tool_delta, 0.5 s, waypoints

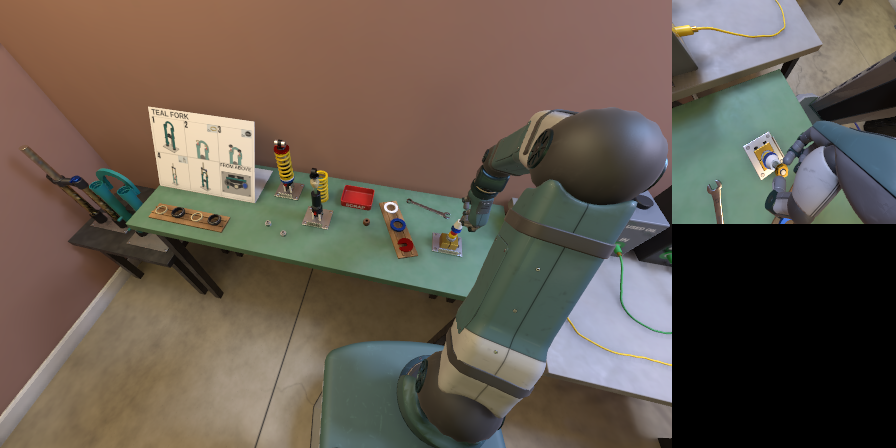R 384 627 509, -4 79 61, 6 61 -79, 9, tips 17 29 107, 18 64 108, 7 43 69. Base. Camera 798, 0 80 60, 100 0 0

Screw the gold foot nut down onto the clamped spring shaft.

R498504497500430408500t500500500i500500500m499500504
